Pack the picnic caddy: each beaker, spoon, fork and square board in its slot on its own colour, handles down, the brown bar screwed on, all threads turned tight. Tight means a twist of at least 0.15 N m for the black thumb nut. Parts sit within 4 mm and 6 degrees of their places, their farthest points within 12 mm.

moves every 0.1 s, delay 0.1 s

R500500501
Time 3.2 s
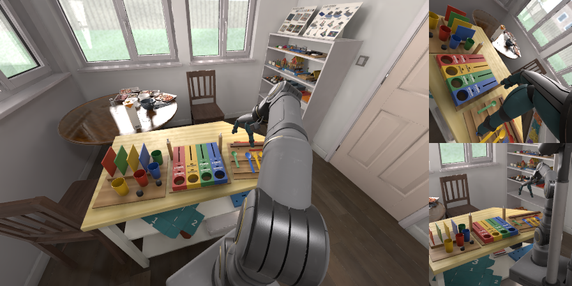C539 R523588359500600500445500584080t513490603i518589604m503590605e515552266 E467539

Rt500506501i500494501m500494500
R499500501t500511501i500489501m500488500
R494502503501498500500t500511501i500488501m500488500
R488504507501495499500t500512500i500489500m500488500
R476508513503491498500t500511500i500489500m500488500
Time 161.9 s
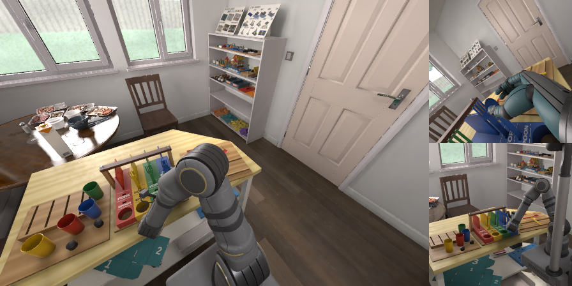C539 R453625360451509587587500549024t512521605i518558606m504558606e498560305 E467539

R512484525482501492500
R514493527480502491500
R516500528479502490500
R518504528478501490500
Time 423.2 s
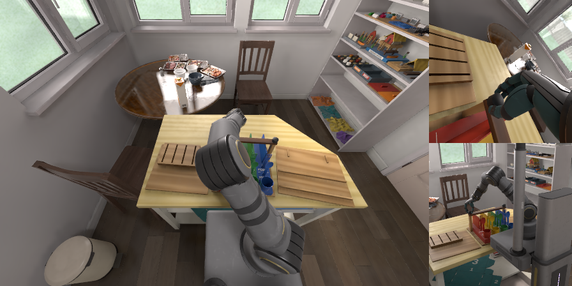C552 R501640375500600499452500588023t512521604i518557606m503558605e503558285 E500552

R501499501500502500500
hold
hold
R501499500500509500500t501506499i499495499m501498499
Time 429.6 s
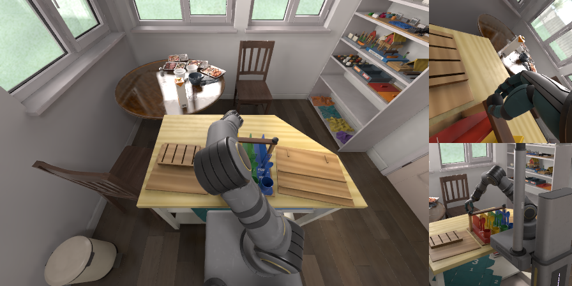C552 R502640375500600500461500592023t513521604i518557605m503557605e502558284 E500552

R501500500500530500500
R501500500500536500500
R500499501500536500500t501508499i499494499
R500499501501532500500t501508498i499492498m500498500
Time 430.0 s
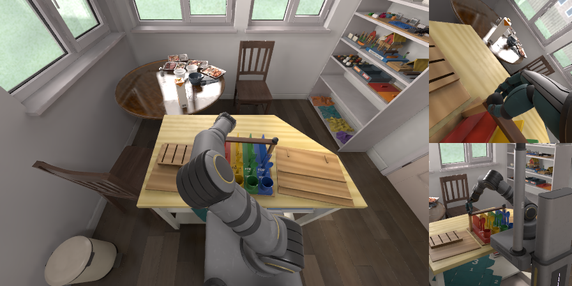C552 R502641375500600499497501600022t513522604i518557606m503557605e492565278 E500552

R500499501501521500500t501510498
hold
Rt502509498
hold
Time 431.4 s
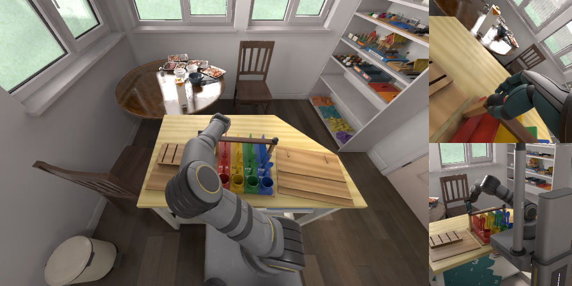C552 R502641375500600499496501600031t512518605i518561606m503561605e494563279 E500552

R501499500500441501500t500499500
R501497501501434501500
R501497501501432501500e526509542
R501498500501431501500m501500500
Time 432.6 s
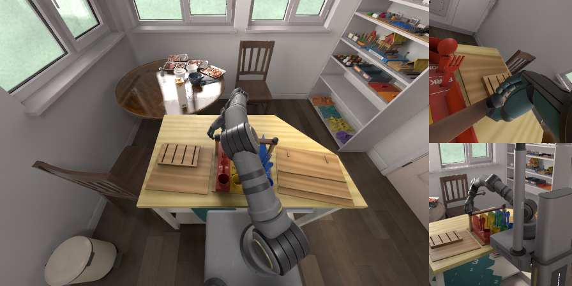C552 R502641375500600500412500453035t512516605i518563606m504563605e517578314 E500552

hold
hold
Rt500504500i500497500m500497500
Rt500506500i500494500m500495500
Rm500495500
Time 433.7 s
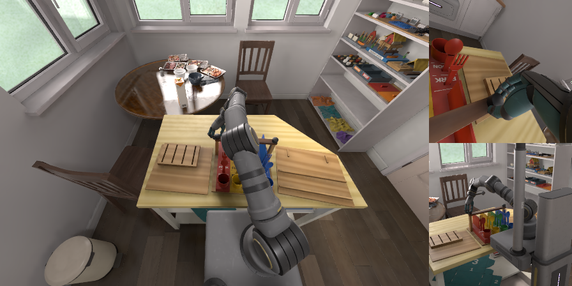C552 R502641375501600500412500452025t513521604i518557605m504559605e517578314 E500552

R499499500500545500500
R499499500500556500500e484465466
R499499500500563500500i500498499
R500499500500566500500t501505499
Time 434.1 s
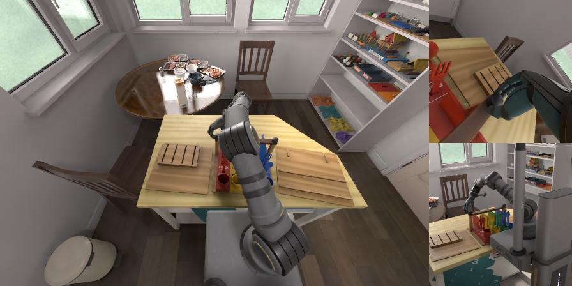C552 R502641375500600500400500493024t512520604i518557605m504557605e514569307 E500552

R500499500500566500500
R500499500500565500500
R500499500501559500500
R501499500501550500500i499499500
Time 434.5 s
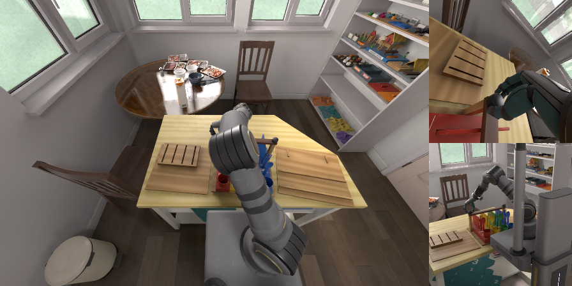C552 R501641375500600499429501571023t511521604i518556605m504557605e507558290 E500552

R501499501501532500500t503505499
R502499501501516500500
R501499501
hold
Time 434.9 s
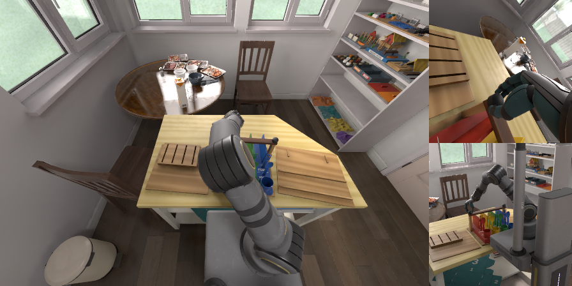C551 R502641375500600500459500591023t512521604i518557605m504558605e505557285 E500552

hold
R500499501500509500500i500497499
R500500501499519500500t502507499i500496499m500498499
R500500501499530500500t502508498i500495499e469517483
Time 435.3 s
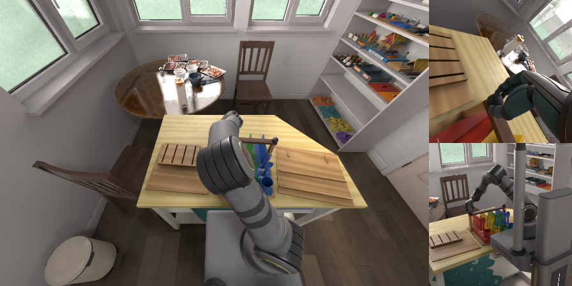C552 R502641375500600500467500594023t512521604i518557605m504557605e503557283 E500552

R500500501500536500500t503510498i500495499
R500499501500537499500t504511498i499494499
R500499501501532499500t505512497i499493498m500497499
R501499501501522499500t506513497
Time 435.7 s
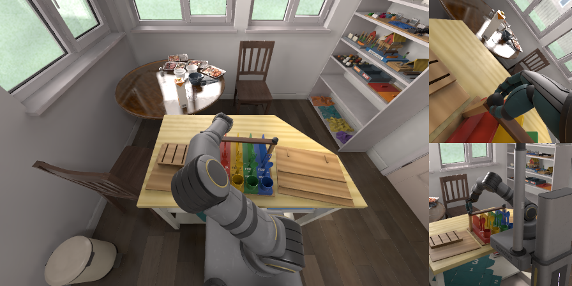C551 R501641375500600499506501600022t509522604i518556605m504557605e489567277 E500552

Rt507514497i499493498
Rt506513497m500496499
hold
hold
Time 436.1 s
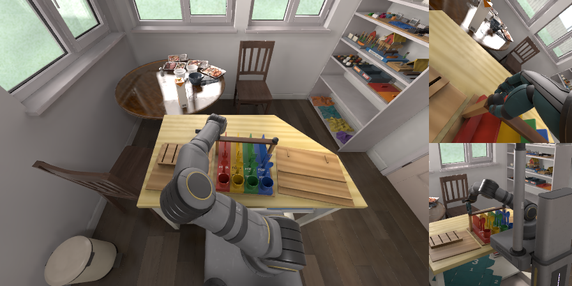C552 R501641375500600500516500599021t511523604i518555605m504557605e486571276 E500552

R502499501500499500500t504510498i499495499m500497499
R502499501500498500500t501503500i500498500m500499500
R502499501500497500500t500499500i500501500m500501500
R502499501500495500500t500499500i500502500m500502500
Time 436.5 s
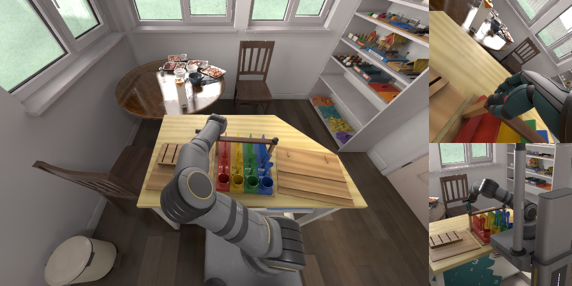C552 R501641375500600500514500599022t511521605i518555605m504557605e487571276 E500552

R502500500500493500500t500499500i500502500m500502500
R502500500499489500500t500499500i500503500m500503500
R501500500499480500500t500496500i500504500m500504500
R501500500499471500500t501495499i500504500
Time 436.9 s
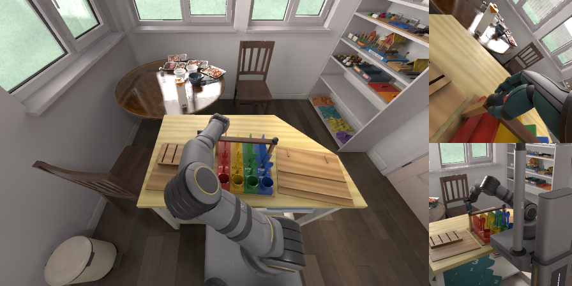C551 R502641375501600500502500600028t511519605i518559605m504561605e491566278 E500552

R501499500500464501500t501496500i500503500
R500499500500464501500t501498500
R500498500501474501500t501500500i499501500
R500498500501486500500
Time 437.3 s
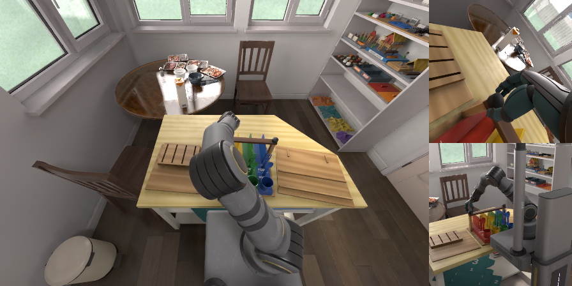C552 R501641375500600499467501594034t512515604i518562605m504563605e501558283 E500552

R500499500i500501500
hold
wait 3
Rt500504500i500496500m500495500
hold
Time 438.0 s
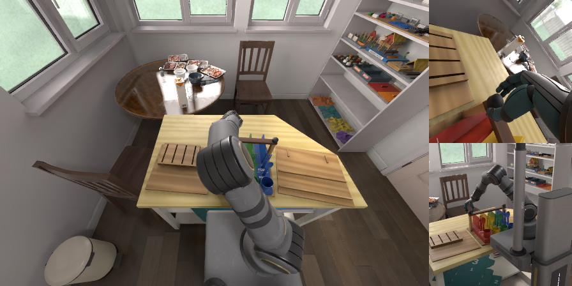C552 R501641375500600500460500592034t513516604i518563605m504563605e504557284 E500552

Rt500504500i500496500
Rt500504500i500496500m500495500
Ri500496500m500495500
Rt500499500i500496500m500498500
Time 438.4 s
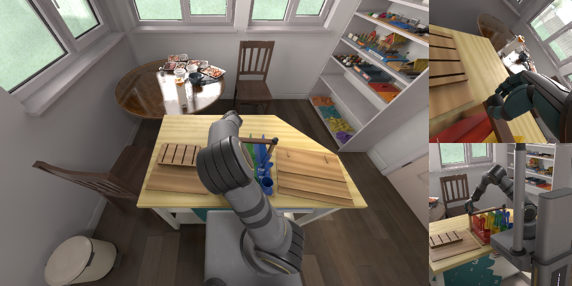C552 R501641375500600500460500592025t513520604i518558605m504557605e504557284 E500552

Ri500496500m500501500
Rt501509498i499496499m500497499
Rt501519495i499491497m500493497
Ri499490496
Rt501516496i500490497
Rt501516496m500493498
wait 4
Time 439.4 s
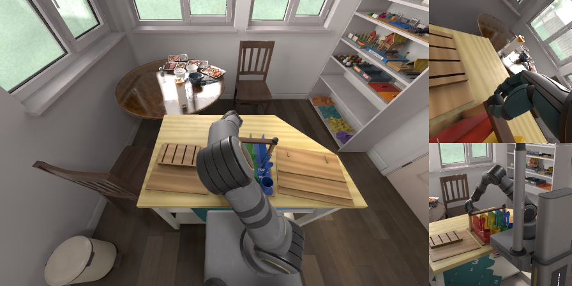C552 R501641375500600500460500592020t513522604i518555605m504556605e504557284 E500552

hold
R502500500
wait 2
Rt501517495i499490497
Rt501519494i499489496m501492497
Rt502522493i498487496m501491497
Rt502523492i498486495
R502499500500503500500
R502499501500510500500m500490496
R503500501499518500500
R503500501499526500500
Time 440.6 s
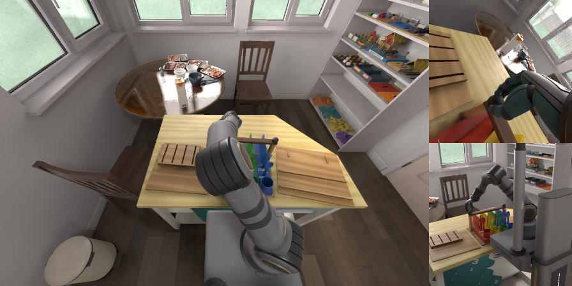C552 R501641375500600500465500594021t512522604i517555605m504556605e504557284 E500552

R503500501500529500500
R502500500500527500500
R503499501501523500500
R503499501501520500500t508522492
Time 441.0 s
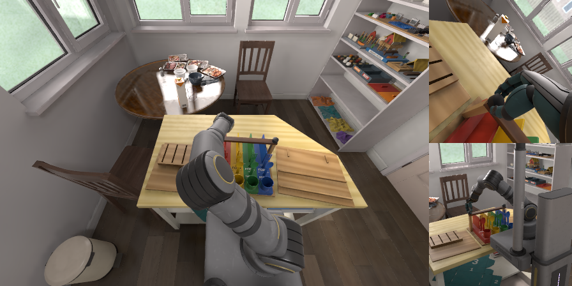C552 R501641375500600499494501600020t508522604i518555605m504556605e496562279 E500552

R503499500501517500500
R503499500500514500500
R503499500500510500500
Rt510522492
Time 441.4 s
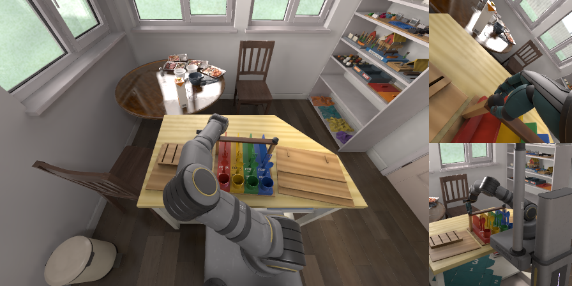C552 R501641375500600500512500599020t508522604i518554605m504556605e489568276 E500552

hold
Rt511523492
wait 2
Rt506512497i499493498m500495498
Rt499500500i500499500m500499500
R503499500t500499500i500501500m500501500
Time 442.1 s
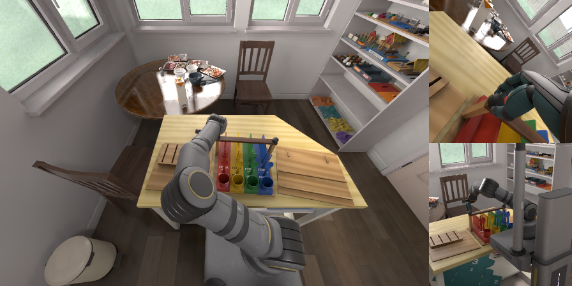C552 R501641375500600500515500599021t508522604i518555605m504557605e487570276 E500552

Rt500499500i500502500m500502500
Rt500498500i500502500m500502500
Rt500498500i500502500m500503500
Rt502491500i500509500m500508500
Rt504493500i499510500
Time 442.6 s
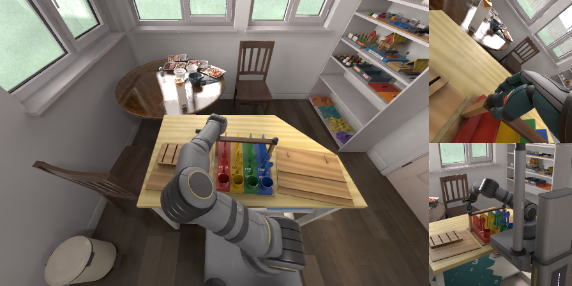C552 R502641375500600500516500599027t508519604i518558605m504560605e487570276 E500552

Ri499507500
Rt503498501
hold
hold
